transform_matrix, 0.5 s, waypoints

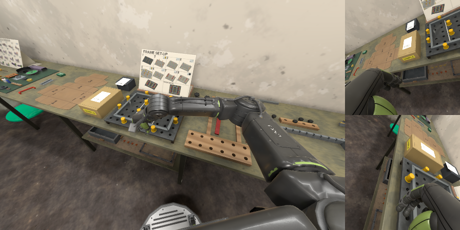R 456 67 950, 0 1 -100, 72 69 0, 31, tips 15 24 124, 24 70 126, 6 70 125, -10 40 66, -21 39 59. L 301 431 1178, 0 0 -100, -100 0 0, 96, tips 15 12 123, 21 -106 124, 4 -106 125, -13 -107 122, -28 -104 102. Base. Head -10 45. Camera 100 -10 1391, 70 -13 -71, -18 -98 0
right matrix: -0.693 0.721 -0.001 0.456 0.721 0.693 0.006 0.067 0.005 0.003 -1.000 0.950; gripper: 0.031; thumb: 0.015 0.024 0.124; index: 0.024 0.070 0.126; middle: 0.006 0.070 0.125; ring: -0.010 0.040 0.066; little: -0.021 0.039 0.059
left matrix: 0.001 -1.000 0.001 0.301 -1.000 -0.001 -0.001 0.431 0.001 -0.001 -1.000 1.178; gripper: 0.096; thumb: 0.015 0.012 0.123; index: 0.021 -0.106 0.124; middle: 0.004 -0.106 0.125; ring: -0.013 -0.107 0.122; little: -0.028 -0.104 0.102
base: 0.000 0.000 0.000
head: -0.176 0.784

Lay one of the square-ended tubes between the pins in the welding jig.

right matrix: -0.693 0.721 -0.002 0.456 0.721 0.693 0.006 0.067 0.006 0.002 -1.000 0.950; thumb: 0.014 0.024 0.124; ring: -0.010 0.040 0.065; little: -0.021 0.039 0.060
left matrix: 0.002 -1.000 -0.002 0.302 -1.000 -0.002 -0.001 0.430 0.001 0.002 -1.000 1.178
base: -0.045 -0.145 0.289
head: -0.163 0.787
